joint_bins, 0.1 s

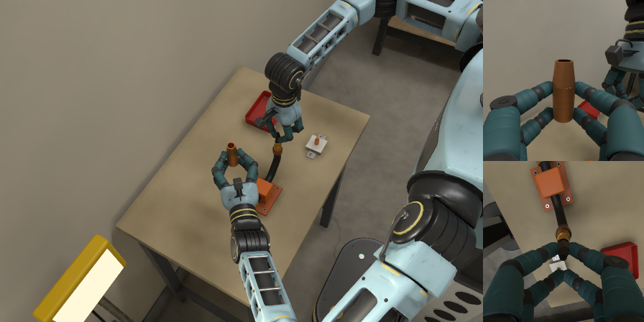R joints 88 20 -100 93 -92 80 -89, 451 -24 986, 0 0 -100, 95 -30 0, 6, tips 19 -11 130, 19 11 131, -19 5 128, -19 -5 128. L joints 29 69 -64 112 -139 -23 -73, 499 141 1047, 64 -77 0, -77 -64 0, 19, tips 18 18 130, 19 -17 130, -19 -18 130, -19 17 130. Torso joints 787. Base. Camera 162 584 1904, 31 -44 -84, -86 -50 -6

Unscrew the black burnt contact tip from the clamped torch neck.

128 126 128 123 129 129 83 0 128 128 128 128 128 128 128 128 128 128 128 128 128 128 128 128 128 128 128 10 128 128 128 128 128 128 128 128 128 128 128 128 128 128 128 128
